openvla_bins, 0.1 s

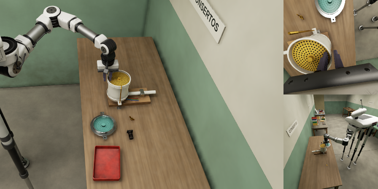R -193 -90 1441, -12 67 74, -97 7 -22, 20. Base. Camera 1200, 13 -67 -73

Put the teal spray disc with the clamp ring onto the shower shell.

129 122 122 128 128 128 46 128 128 128
